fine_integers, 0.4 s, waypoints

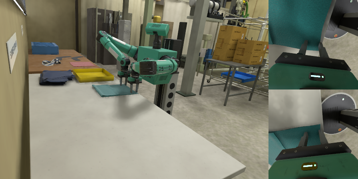R 306 -102 15, 0 -2 -100, -100 1 0, 39. L 303 96 16, 0 1 -100, -100 1 0, 40. Base. Camera 1039 1312 513, -49 -81 -32, -87 49 9
30635,-10208,1512,22007,-22260,266,3915,30327,9583,1559,-21995,22324,194,4019,0,0,0

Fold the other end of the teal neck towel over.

30921,-10180,1256,22001,-22251,238,3084,30681,9580,1397,-22000,22330,205,3150,5,-11,1
